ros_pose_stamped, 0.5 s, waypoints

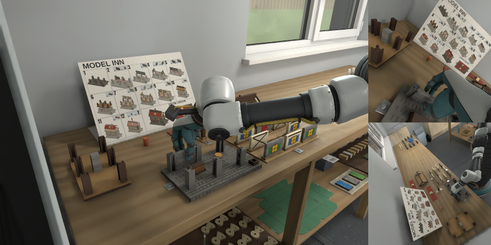R 629 -242 49, 5 -1 -100, 73 -68 4, 22, tips 15 28 125, 24 66 126, 7 63 125, -10 41 59, -22 40 54. Base. Camera 456 328 400, 26 -88 -40, -96 -28 -2
pose: {position: {x: 0.6292, y: -0.2424, z: 0.0486}, orientation: {x: 0.916, y: 0.399, z: 0.020, w: 0.013}}
gripper: {position: 0.0217}
thumb: {thumb_x: 0.0152, thumb_y: 0.0278, thumb_z: 0.1245}
index: {index_x: 0.0240, index_y: 0.0655, index_z: 0.1260}
middle: {middle_x: 0.0066, middle_y: 0.0635, middle_z: 0.1254}
ring: {ring_x: -0.0100, ring_y: 0.0412, ring_z: 0.0592}
little: {little_x: -0.0219, little_y: 0.0401, little_z: 0.0538}
base: {forward: 0.0000, left: 0.0000, turn_left: 0.000}

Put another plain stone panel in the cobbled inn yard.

pose: {position: {x: 0.6295, y: -0.2420, z: 0.0482}, orientation: {x: 0.918, y: 0.395, z: 0.020, w: 0.009}}
gripper: {position: 0.0189}
thumb: {thumb_x: 0.0153, thumb_y: 0.0299, thumb_z: 0.1245}
index: {index_x: 0.0236, index_y: 0.0642, index_z: 0.1256}
middle: {middle_x: 0.0066, middle_y: 0.0643, middle_z: 0.1254}
ring: {ring_x: -0.0099, ring_y: 0.0401, ring_z: 0.0657}
little: {little_x: -0.0209, little_y: 0.0389, little_z: 0.0586}
base: {forward: 0.0001, left: 0.0001, turn_left: 0.000}
